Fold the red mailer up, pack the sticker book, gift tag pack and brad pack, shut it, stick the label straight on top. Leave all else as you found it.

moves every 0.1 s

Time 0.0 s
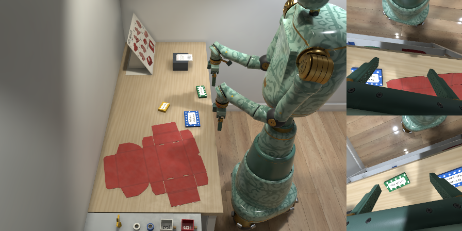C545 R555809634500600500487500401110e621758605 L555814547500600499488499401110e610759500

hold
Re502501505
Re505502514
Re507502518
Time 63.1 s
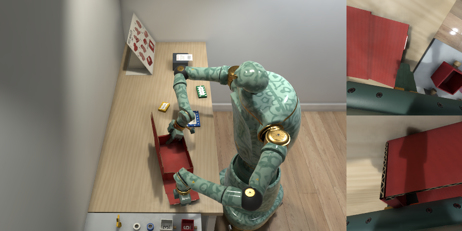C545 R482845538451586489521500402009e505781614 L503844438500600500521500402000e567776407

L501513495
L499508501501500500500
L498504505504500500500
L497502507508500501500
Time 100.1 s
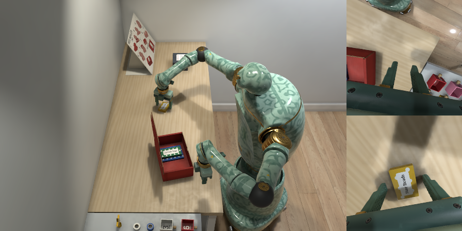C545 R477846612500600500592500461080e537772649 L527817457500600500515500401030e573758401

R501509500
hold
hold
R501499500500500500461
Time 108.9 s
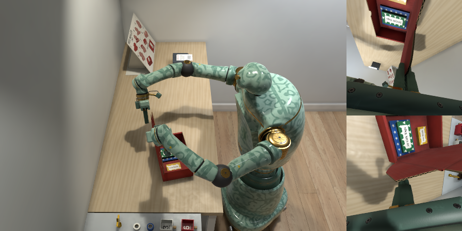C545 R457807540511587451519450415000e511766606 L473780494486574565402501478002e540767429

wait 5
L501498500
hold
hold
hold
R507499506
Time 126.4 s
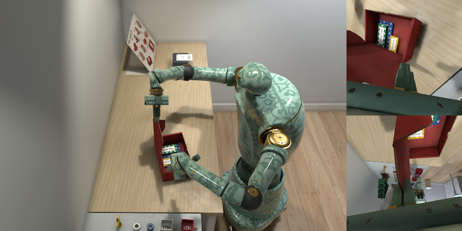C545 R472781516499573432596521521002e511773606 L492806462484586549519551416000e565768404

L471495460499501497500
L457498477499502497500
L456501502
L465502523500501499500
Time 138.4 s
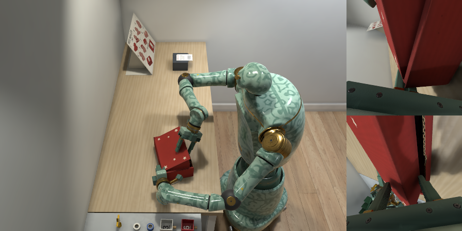C545 R504823501463582457585548519063e510781596 L472835489479531593507595470000e555813428

R513509503505500481515
R513507503506500475500
R512506503506500473508
R510505502505500476500
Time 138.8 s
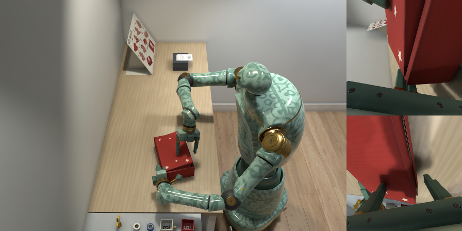C545 R509826503494593464597514522085e510780595 L472835489479531593507595470000e555813428

R508505501504500480500
R506506500502500488500
R503508500
R502507500
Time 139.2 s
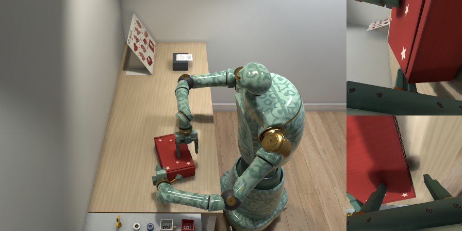C545 R510828503508594466598500522085e510781593 L472835489479531593507595470000e555813428

R501504500
R500502500
hold
hold
hold
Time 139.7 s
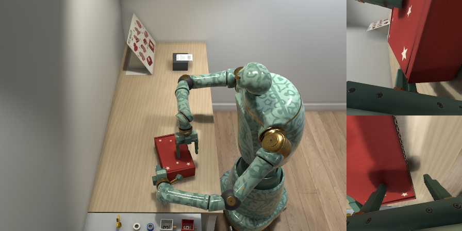C545 R510829503508594466598500522085e510782593 L472835489479531593507595470000e555813428

R498484511502500500460 L494492485494500498500
R496468521505500501460 L489482470487500497500
R495464523505500501460 L494470461479500496500
R497469520504500501485 L502463460474500494500
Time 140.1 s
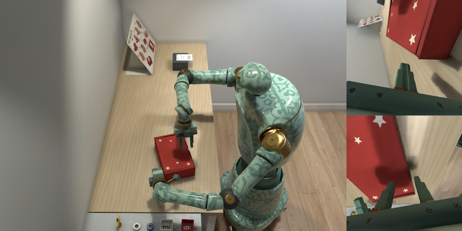C545 R509819509506595471598500522045e510773597 L469828478480547586510588454000e552803424

R498481512 L505465463475500494500
R500493504501500500500 L505473471480500496500
R500499500 L503485484488501498500
R500499500
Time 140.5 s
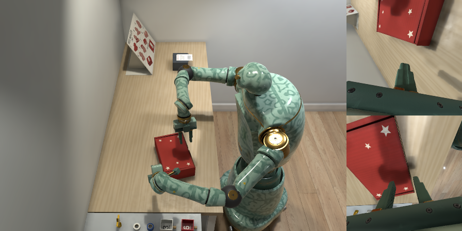C545 R508815512506596473598500522040e510769599 L471817466484570569516571431000e551789418

hold
L500499501
B500499500
B500494494
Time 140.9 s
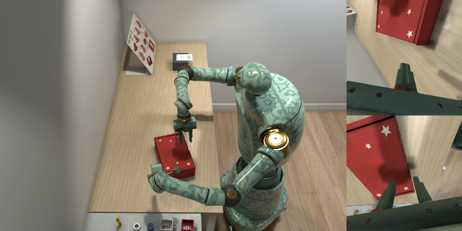C545 R508815513506596473598500522040e510769599 L471817466484571569515571431000e550788419

B499485483
B498475471
B497465459
L501499502 B495455448
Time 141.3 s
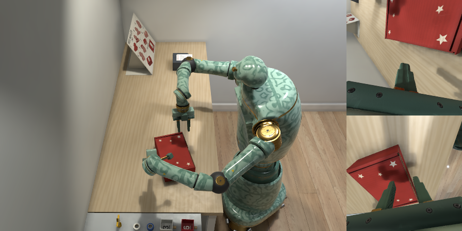C545 R506815536503596473599500512040e515769618 L464817494491571570508571430000e540788435

B494447439
B493441432
B492437426
B492435424
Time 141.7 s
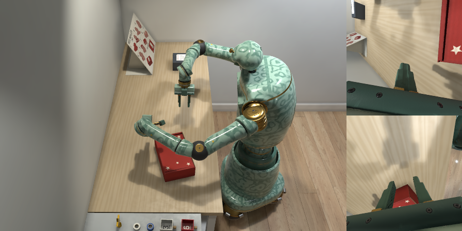C545 R509815587498596472600500491040e534769663 L459817554506571570494571430000e523789478

B492434423
B492435424
B492438427
B493443433
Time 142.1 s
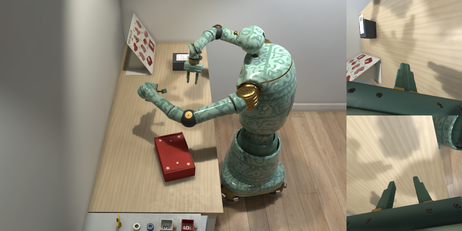C545 R524815638492596473595500470040e565769707 L468817617521571567478571432000e513788530

B495449442
B496457451
B497466461
B498477473
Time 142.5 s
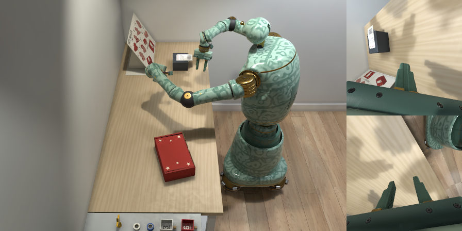C545 R538815668488596475590500457040e591769733 L480816654530571564469570436000e513788565

B499488486
hold
hold
hold
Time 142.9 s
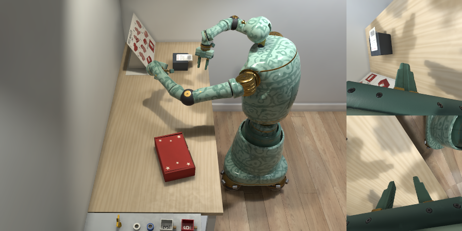C545 R540815670488596475590500456040e596769737 L481817657531571564469571437000e513788571

hold
R500500520505497508486
R498500540510494515500
R499500554512492520500
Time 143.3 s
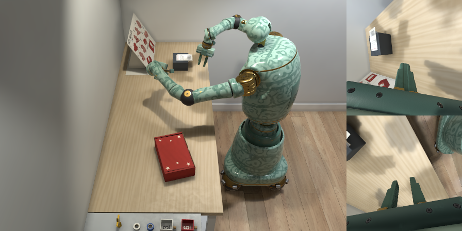C545 R539815681475595483591517462026e601770741 L481817657531571564469571437000e513789571

R498500558513492522500
R498499560514492523500
R498498560515492523500
R498498559515492523500
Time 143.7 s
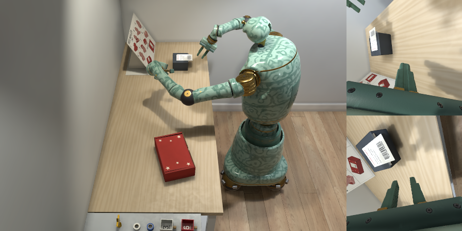C545 R538814707445584496582553480026e621778753 L481817657531571564469571437000e513789571

R498498557514492522500
R498498549512493519500
R499498538510494515500
R500498521506497509500
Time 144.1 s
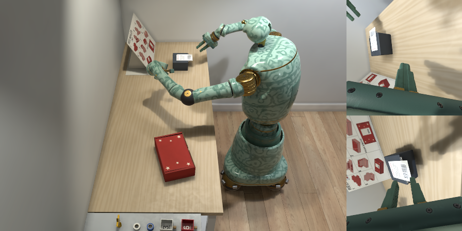C545 R537814726426568502568574498026e640785757 L481817657531571564469571437000e513789571

hold
hold
hold
R497508498500500508500
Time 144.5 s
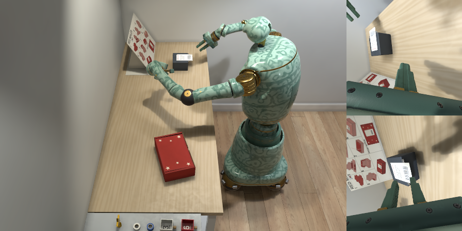C545 R536814726425566503566575498026e642785757 L481817657531571564469571437000e513788571

R495515496500500516500
R495519496500500521500
R494520495500500524500
R493520494501499525500
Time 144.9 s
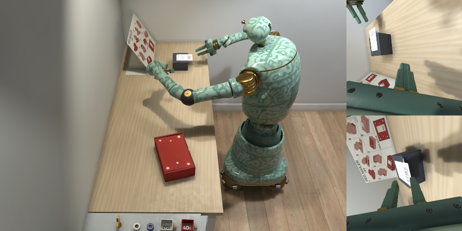C545 R534822725408540502540592498026e649797755 L481817657531571564469571437000e513788571

R491519494501499524500
R486515497501500518500
R480511499500500511500
R479505500500500506500
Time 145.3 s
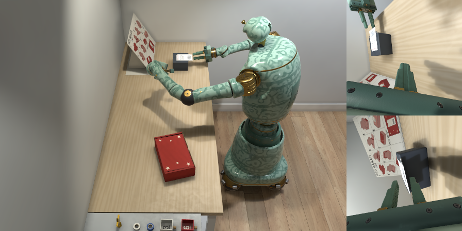C545 R527828724402518501518598499026e650813747 L481817657531571564469571437000e513788571

R483502500500500503496
R491499500
R497499500500500500496
hold
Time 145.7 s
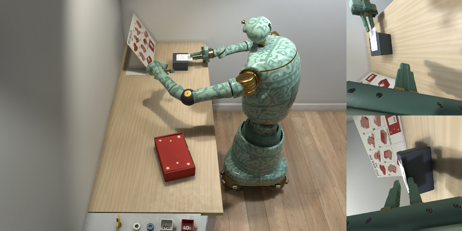C545 R523828724401517501517599500018e646816745 L481817657531571564468571437000e513788571

R500500500500501500496
hold
R501499499500500500496
hold
